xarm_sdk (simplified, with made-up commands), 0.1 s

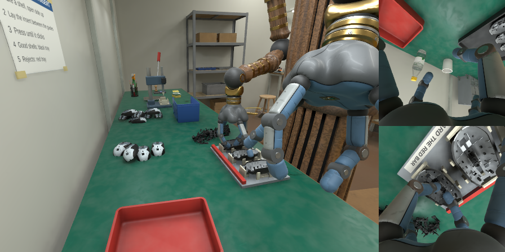R 286 -30 40, 0 6 -100, 100 3 0, 15, tips 0 -17 179, 139 0 163, 0 18 179, -139 0 164. L 440 473 247, 38 24 -89, -92 6 -38, 72, tips 0 46 179, 146 0 158, 0 -46 179, -146 0 158. Camera 651 645 401, -23 -91 -35, -97 25 -1
right.set_servo_cartesian([285.9, -29.6, 39.9, -179.9, -3.6, 91.5])
right.set_gripper_position(65)
right.move_thumb(0.0, -17.1, 178.7)
right.move_index(139.5, 0.0, 162.9)
right.move_middle(0.1, 17.5, 178.9)
right.move_ring(-138.6, 0.0, 164.0)
left.set_servo_cartesian([440.4, 473.0, 247.4, -156.9, 14.0, -87.9])
left.set_gripper_position(313)
left.move_thumb(0.0, 45.6, 178.7)
left.move_index(145.7, 0.0, 157.7)
left.move_middle(0.3, -46.0, 178.5)
left.move_ring(-145.8, 0.0, 157.7)

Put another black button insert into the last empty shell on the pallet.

right.set_servo_cartesian([285.9, -29.5, 39.3, -179.9, -3.6, 91.5])
right.set_gripper_position(57)
right.move_thumb(0.0, -15.6, 178.0)
right.move_index(139.8, 0.0, 162.4)
right.move_middle(0.1, 16.6, 178.9)
right.move_ring(-139.6, 0.0, 163.0)
left.set_servo_cartesian([440.3, 473.0, 247.3, -156.9, 14.0, -87.9])
left.set_gripper_position(312)
left.move_thumb(0.0, 45.3, 178.7)
left.move_index(144.9, 0.0, 158.4)
left.move_middle(0.3, -45.9, 178.2)
left.move_ring(-145.9, 0.0, 157.7)
